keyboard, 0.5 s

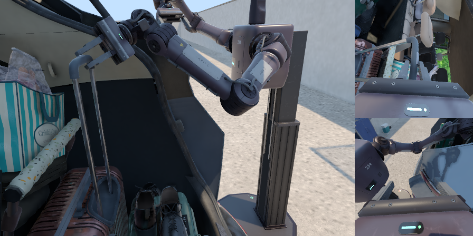R 0 4 1134, 37 58 -73, -89 0 -46, 110. L -228 65 604, -60 36 -72, -48 -87 -4, 26. Camera 1375, -1 35 93, 100 3 0

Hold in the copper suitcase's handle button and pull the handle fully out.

R> d1 w1 L> d1 f1 s1 z16
